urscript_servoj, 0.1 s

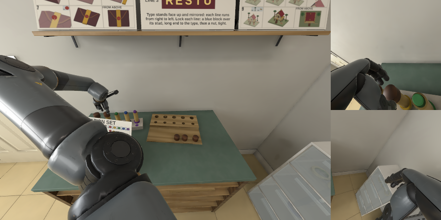R joints 74 83 -41 124 81 -89 59, 543 -204 431, 0 0 -100, 100 0 0, 96, tips 17 -13 122, 29 106 123, 6 107 125, -18 107 121. L joints 63 137 -113 82 -93 39 -109, 152 803 171, 3 2 -100, 19 -98 -2, 47, tips 16 -15 123, 26 -79 125, 6 -79 125, -13 -41 62. Torso joints 667. Base. Head 52 37. Camera 104 69 636, 49 63 -60, 79 -62 0
servoj([1.2885, 1.4419, -0.7138, 2.1640, 1.4151, -1.5461, 1.0326]) # right
rq_move(0) # right
set_thumb([0.017, -0.013, 0.122]) # right
set_index([0.029, 0.106, 0.123]) # right
set_middle([0.006, 0.107, 0.125]) # right
set_ring([-0.018, 0.107, 0.121]) # right
servoj([1.0992, 2.3992, -1.9654, 1.4380, -1.6145, 0.6751, -1.9109]) # left
rq_move(129) # left
set_thumb([0.016, -0.015, 0.123]) # left
set_index([0.026, -0.079, 0.125]) # left
set_middle([0.006, -0.079, 0.125]) # left
set_ring([-0.013, -0.041, 0.062]) # left
set_torso([0.667])
set_base([0.000, 0.000, 0.0000])
set_head([0.9076, 0.6475])

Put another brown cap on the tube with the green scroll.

servoj([1.2928, 1.4383, -0.7143, 2.1580, 1.4164, -1.5494, 1.0299]) # right
servoj([1.0775, 2.4562, -1.8415, 1.5446, -1.6679, 0.7854, -1.8671]) # left
rq_move(131) # left
set_index([0.026, -0.078, 0.124]) # left
set_middle([0.006, -0.078, 0.125]) # left
set_ring([-0.013, -0.040, 0.065]) # left
set_torso([0.665])
set_base([0.000, 0.000, -0.0003])
